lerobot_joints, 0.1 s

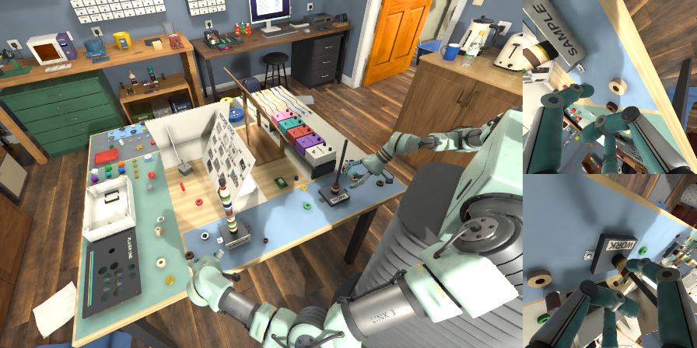R joints 11 52 -35 130 65 -70 21, 403 -177 78, 43 47 -77, 47 61 64, 51, tips 0 29 102, 31 18 147, -31 18 147. L joints 35 43 -18 57 94 -69 -30, 626 451 48, 57 -33 -75, -65 38 -66, 50, tips 0 -29 103, 31 -17 147, -31 -18 146. Torso joints 419. Base. Camera 198 604 857, 49 -52 -70, -76 -64 -5
{"right_j1.pos": 10.9, "right_j2.pos": 51.8, "right_j3.pos": -34.9, "right_j4.pos": 129.9, "right_j5.pos": 64.9, "right_j6.pos": -70.4, "right_j7.pos": 20.8, "right_grip.pos": 36, "right_thumb_x.pos": 0.0, "right_thumb_y.pos": 28.8, "right_thumb_z.pos": 101.9, "right_index_x.pos": 30.6, "right_index_y.pos": 17.9, "right_index_z.pos": 146.8, "right_middle_x.pos": -31.2, "right_middle_y.pos": 17.6, "right_middle_z.pos": 147.0, "left_j1.pos": 34.7, "left_j2.pos": 42.8, "left_j3.pos": -18.0, "left_j4.pos": 57.4, "left_j5.pos": 93.5, "left_j6.pos": -69.2, "left_j7.pos": -29.5, "left_grip.pos": 35, "left_thumb_x.pos": 0.0, "left_thumb_y.pos": -28.6, "left_thumb_z.pos": 102.6, "left_index_x.pos": 30.7, "left_index_y.pos": -17.2, "left_index_z.pos": 147.1, "left_middle_x.pos": -31.0, "left_middle_y.pos": -17.5, "left_middle_z.pos": 146.3, "t1.pos": 418.7, "forward.pos": 0.0, "left.pos": 0.0, "turn_left.pos": 0.0}

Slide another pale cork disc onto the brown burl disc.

{"right_j1.pos": 10.9, "right_j2.pos": 51.8, "right_j3.pos": -35.0, "right_j4.pos": 129.9, "right_j5.pos": 64.9, "right_j6.pos": -70.4, "right_j7.pos": 20.8, "right_grip.pos": 36, "right_thumb_x.pos": 0.0, "right_thumb_y.pos": 28.7, "right_thumb_z.pos": 101.9, "right_index_x.pos": 31.2, "right_index_y.pos": 18.1, "right_index_z.pos": 146.7, "right_middle_x.pos": -31.1, "right_middle_y.pos": 17.2, "right_middle_z.pos": 146.8, "left_j1.pos": 34.1, "left_j2.pos": 40.8, "left_j3.pos": -17.3, "left_j4.pos": 53.2, "left_j5.pos": 92.9, "left_j6.pos": -66.5, "left_j7.pos": -34.4, "left_grip.pos": 35, "left_thumb_x.pos": 0.0, "left_thumb_y.pos": -28.6, "left_thumb_z.pos": 102.6, "left_index_x.pos": 30.8, "left_index_y.pos": -17.4, "left_index_z.pos": 147.1, "left_middle_x.pos": -31.1, "left_middle_y.pos": -17.6, "left_middle_z.pos": 146.3, "t1.pos": 418.7, "forward.pos": 0.0, "left.pos": 0.1, "turn_left.pos": 0.0}
